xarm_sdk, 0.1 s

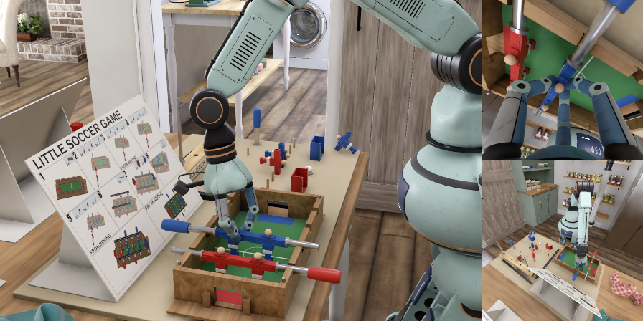R 401 281 89, -24 9 -97, -10 -99 -7, 7, tips 0 -19 146, 9 5 143, -3 5 146. Base. Camera 125 1243 661, 25 -89 -39, -96 -26 -2
arm.set_servo_cartesian([400.9, 281.2, 89.1, -175.8, 14.1, -5.0])
arm.set_gripper_position(41)
arm.move_thumb(0.0, -18.5, 146.5)
arm.move_index(8.5, 5.0, 143.2)
arm.move_middle(-2.8, 5.2, 145.6)
base.move(0.0, 0.0, 0.0)

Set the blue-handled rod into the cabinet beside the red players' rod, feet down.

arm.set_servo_cartesian([400.8, 282.8, 84.6, -175.9, 14.2, -5.3])
arm.set_gripper_position(43)
arm.move_thumb(-1.0, 6.5, 131.6)
arm.move_index(-3.4, -5.0, 134.3)
arm.move_middle(12.3, -17.8, 128.6)
base.move(0.0, 0.1, 0.0)
